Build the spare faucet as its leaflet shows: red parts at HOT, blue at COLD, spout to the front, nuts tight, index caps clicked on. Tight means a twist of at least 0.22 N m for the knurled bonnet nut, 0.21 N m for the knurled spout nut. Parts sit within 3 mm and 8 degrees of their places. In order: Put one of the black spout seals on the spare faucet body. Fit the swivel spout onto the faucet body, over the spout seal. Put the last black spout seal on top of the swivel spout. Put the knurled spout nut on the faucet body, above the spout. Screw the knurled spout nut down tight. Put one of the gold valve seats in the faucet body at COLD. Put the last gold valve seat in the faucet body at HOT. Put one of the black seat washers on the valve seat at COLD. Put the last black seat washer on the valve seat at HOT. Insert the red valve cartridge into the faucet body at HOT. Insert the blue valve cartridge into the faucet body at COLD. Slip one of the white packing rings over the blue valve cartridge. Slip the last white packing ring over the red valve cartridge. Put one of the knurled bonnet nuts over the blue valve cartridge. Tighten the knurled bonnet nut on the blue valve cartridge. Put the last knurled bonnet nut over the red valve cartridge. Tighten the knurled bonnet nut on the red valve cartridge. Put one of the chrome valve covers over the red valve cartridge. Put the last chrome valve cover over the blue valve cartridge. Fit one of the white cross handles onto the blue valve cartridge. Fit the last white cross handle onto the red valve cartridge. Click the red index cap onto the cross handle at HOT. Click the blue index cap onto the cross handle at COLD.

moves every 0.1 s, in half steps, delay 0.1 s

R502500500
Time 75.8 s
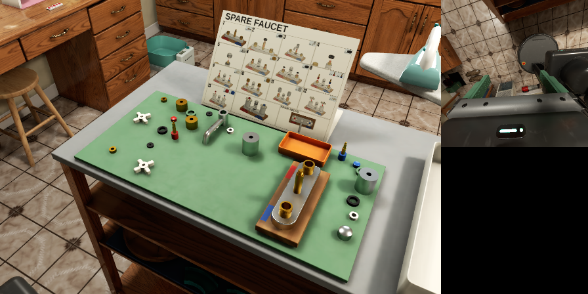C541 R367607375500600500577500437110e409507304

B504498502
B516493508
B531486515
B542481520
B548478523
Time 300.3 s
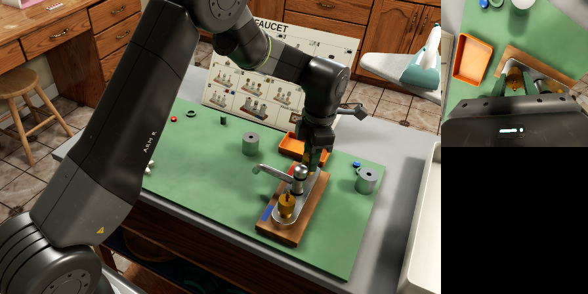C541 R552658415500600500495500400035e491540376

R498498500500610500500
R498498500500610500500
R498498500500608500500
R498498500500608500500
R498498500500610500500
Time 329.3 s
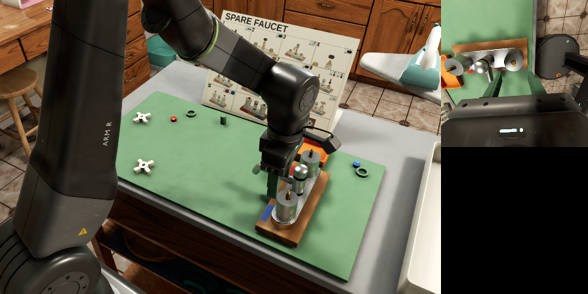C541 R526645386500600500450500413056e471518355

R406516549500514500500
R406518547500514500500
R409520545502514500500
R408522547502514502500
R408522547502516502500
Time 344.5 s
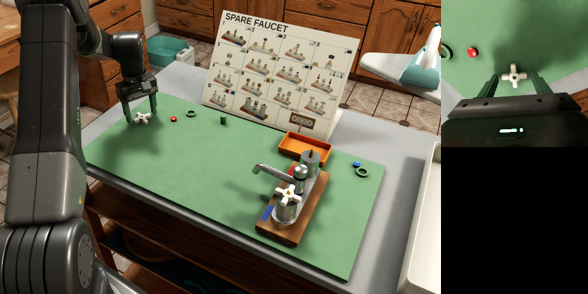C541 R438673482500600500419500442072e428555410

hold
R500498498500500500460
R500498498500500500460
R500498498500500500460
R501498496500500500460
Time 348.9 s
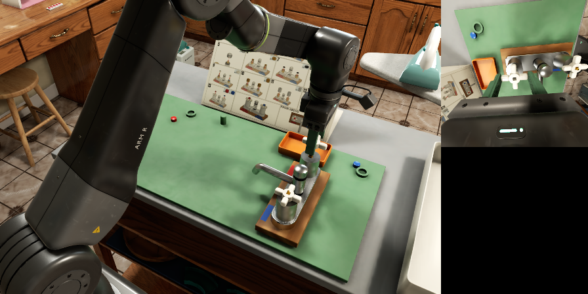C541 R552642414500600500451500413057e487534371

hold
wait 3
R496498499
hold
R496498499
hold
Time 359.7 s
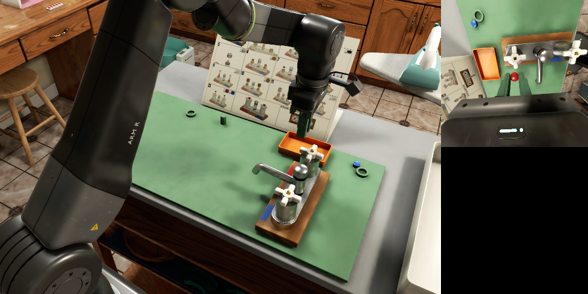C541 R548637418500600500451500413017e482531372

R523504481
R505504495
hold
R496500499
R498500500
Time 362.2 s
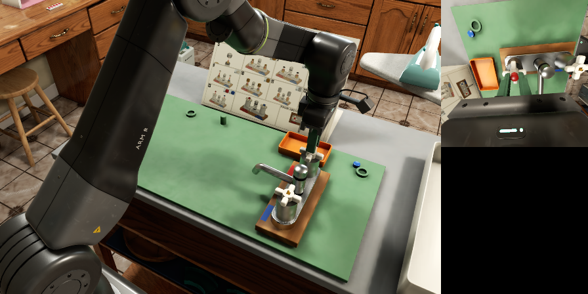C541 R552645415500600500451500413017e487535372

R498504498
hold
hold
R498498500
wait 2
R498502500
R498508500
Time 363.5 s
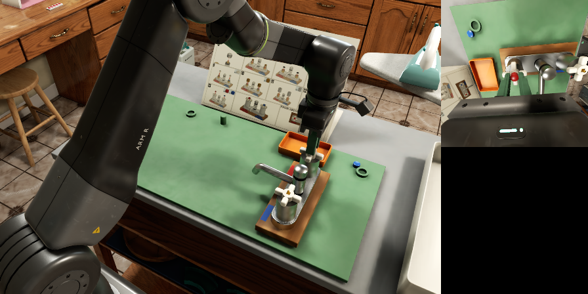C541 R552647415500600500451500413017e488535373

hold
R498510500
R498504500
R498498500
R498494500
R498492500
hold
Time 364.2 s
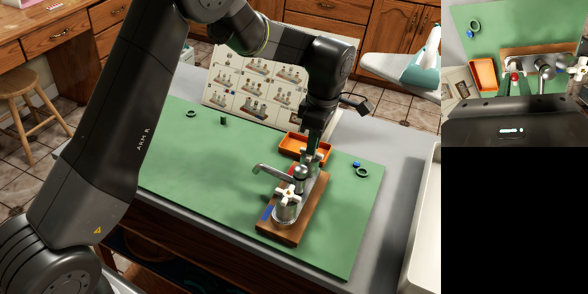C541 R552647415500600500451500413017e488536373

hold
R498496500
R498498500500500500511
hold
hold
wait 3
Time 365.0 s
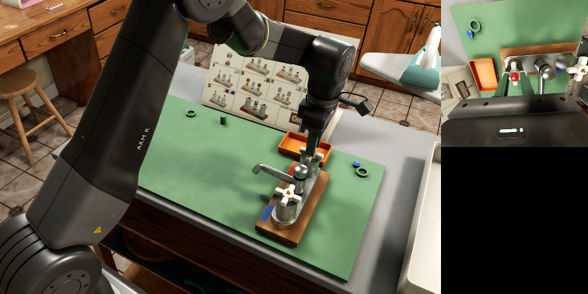C541 R552646415500600500451500413028e488535373

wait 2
R498486498
R500472500500502500500
R513462506500510498500
R531466512500520500503
R546488519500526500500
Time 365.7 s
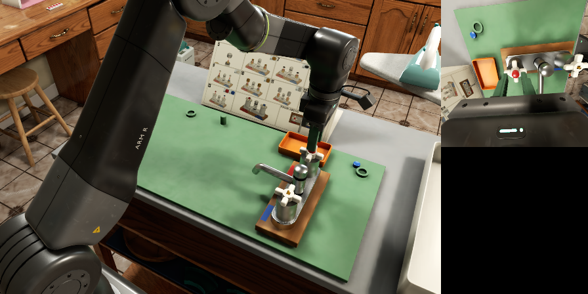C541 R553642415500600500448500414028e487534372

R555514522500530500500
R555530522500534500500
R553536522500534500500
R551540522500532498500
R550542519500532498500
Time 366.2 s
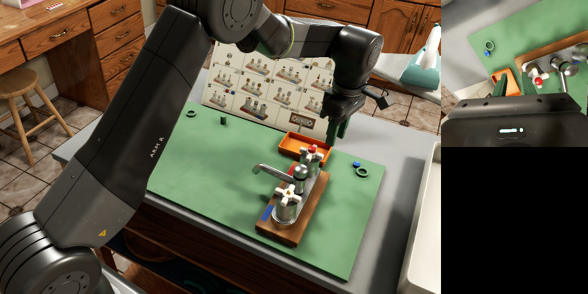C541 R567645421499600500426499432031e497546377

R548544519502534498500
R546544519502534500500
R544546518500532500500
R542548518500532498500
R536546515500532498500
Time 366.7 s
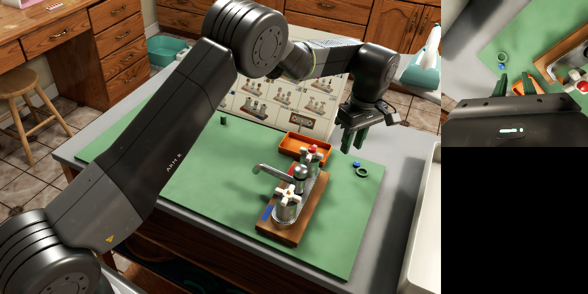C541 R581658427499600500409499458031e507563383

R531542512500530498500
R521534509500524498500
R511526506500514500500
R504514501502506500500
R500508500
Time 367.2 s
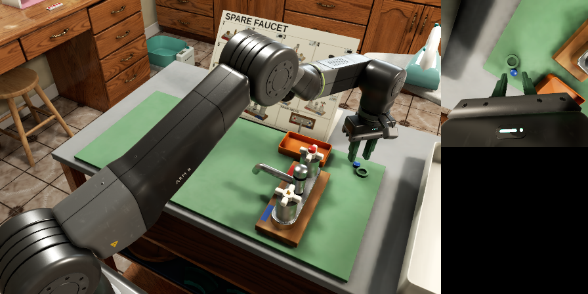C541 R588668430500600499402499481031e513577387

hold
hold
R496498499
hold
hold
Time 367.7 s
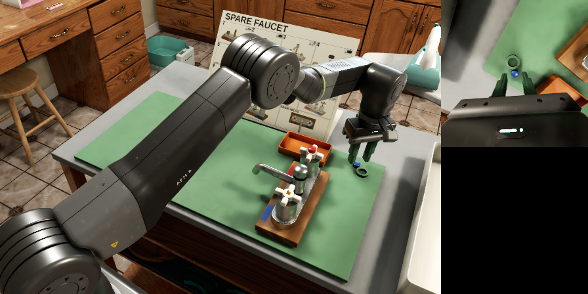C541 R589670430500600500402500482031e513578387

R498502500
R498508500
R498514498
R498518498
R498514500
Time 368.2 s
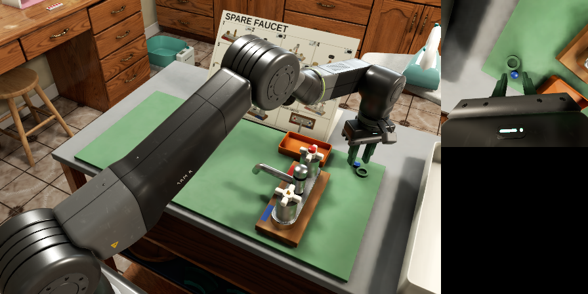C541 R589672430500600500402500482031e514579387

R496506499
R496500499
hold
R498498500500500500469
hold
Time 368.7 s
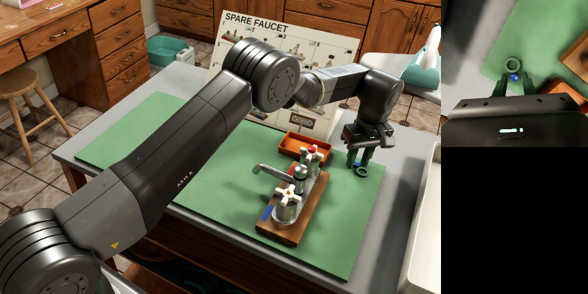C541 R589674430500600500402500482031e514580387

hold
hold
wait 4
R496470497500492498500
R493440495500482498500
R484414488500476500500
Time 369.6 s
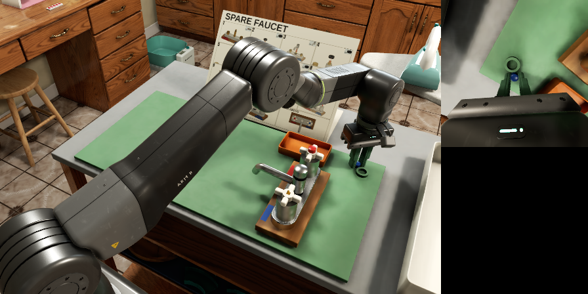C541 R588672430500600500402500479017e513578387

R473406478498474502500
R460406466500472500500
R448416456500470500500
R437428446500470500500
R432440442498472502500
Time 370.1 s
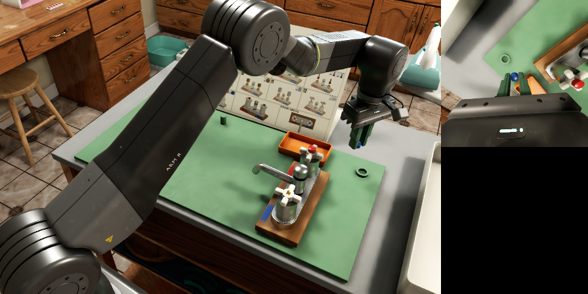C541 R580649423500600501410501456017e505556380

R426452437498472502500
R423464432500472502500
R419472430500472500500
R419478430500470500500
R417486429498470502500
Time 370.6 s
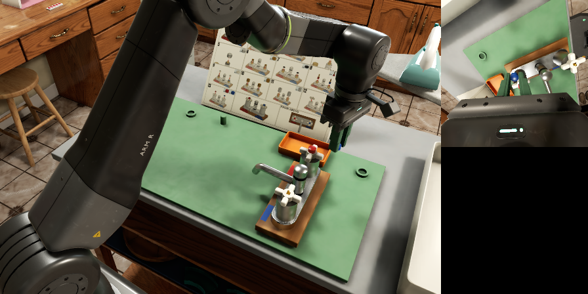C541 R561637406500600501425500433017e490533366

R419494430498472502500
R419498430500472500500
R423502432500472500500
R437506444500480500500
R455510463498488502500
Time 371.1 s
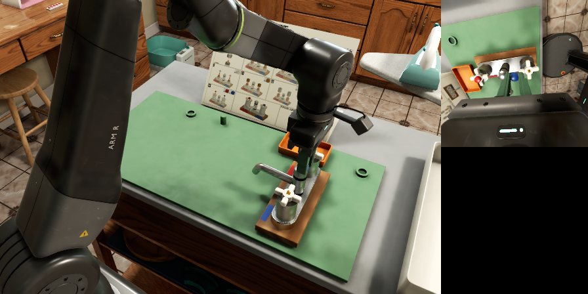C541 R539636387500600500446501416017e475519354

R477508480
R493506493
R498504498
R498502500
hold
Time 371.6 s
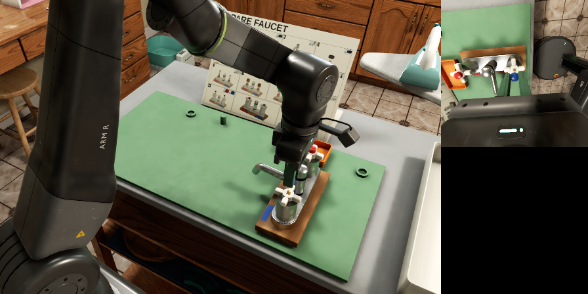C541 R533638382499600499451499413017e472518351

hold
hold
R498510500
R498522500
R498526500
R498520498
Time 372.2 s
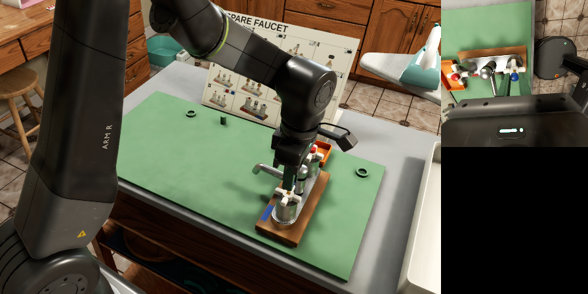C541 R533642382499600499451499413017e473519352

R498514498
R498508500
R498506500
R496504497
R498504498
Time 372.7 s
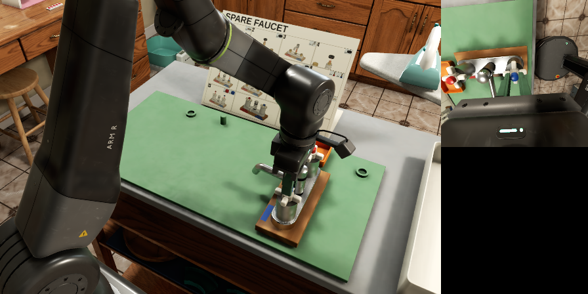C541 R533645382499600499451499413017e475520354

R498504500
hold
hold
hold
R498504498
R498508498
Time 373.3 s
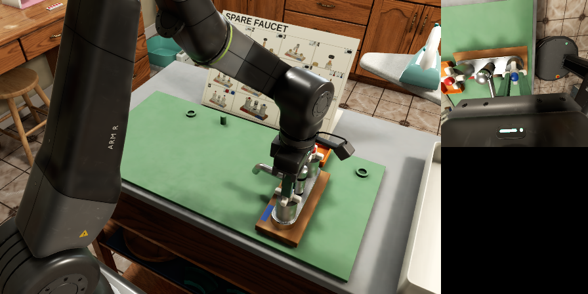C541 R533646382499600499451499413017e476520355

R498508500
R498510500
R498514500
R498516500
hold
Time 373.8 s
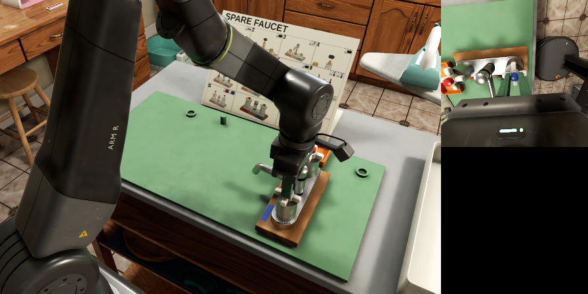C541 R533647382500600500451500413017e476521355

hold
R498506500
R498500500
R498494500
R498490500
hold
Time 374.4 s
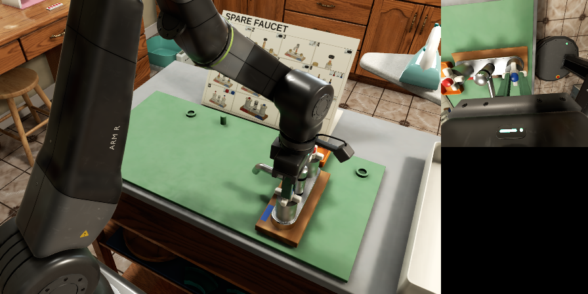C541 R533647382499600499451499413017e476521355

hold
R498494500
R498498500502500500511
hold
hold
hold
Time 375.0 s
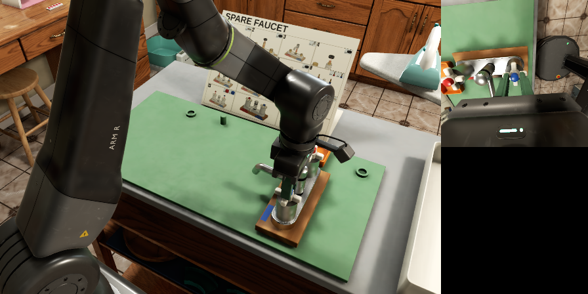C541 R533647382499600500451500413028e476521355

R496500497
hold
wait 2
R498474498
R494446497500500498540
R483424490500500498540
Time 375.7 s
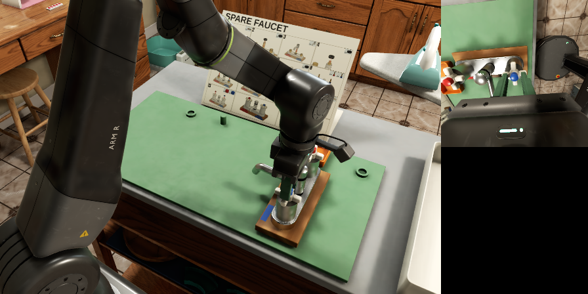C541 R533643382499600500451500413028e473518352

R469416479500500500540
R452422469500500500540
R443436463500500500540
R446456466500500500536
R459474474
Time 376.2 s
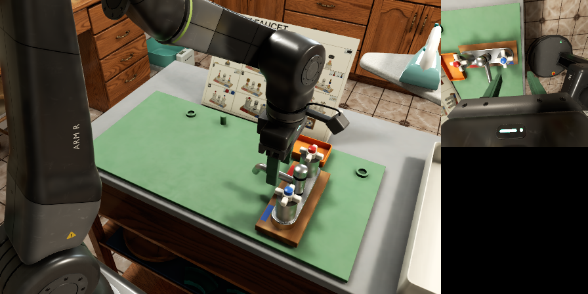C541 R524625376500600500451500413066e459511340

R478488487498500502500
hold
hold
hold
hold
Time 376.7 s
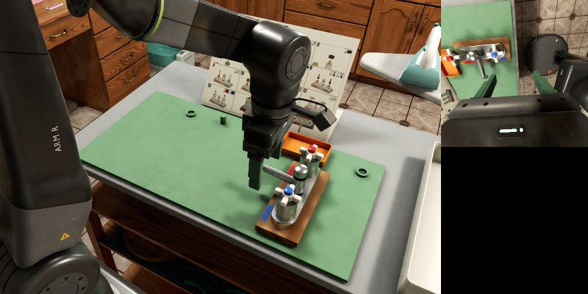C541 R518622373500600500451500413080e453509336

hold
hold
hold
hold
hold
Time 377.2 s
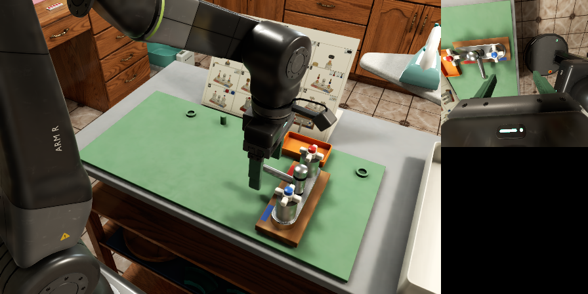C541 R518622373500600500451499413080e453509336

hold
hold
hold
hold
hold
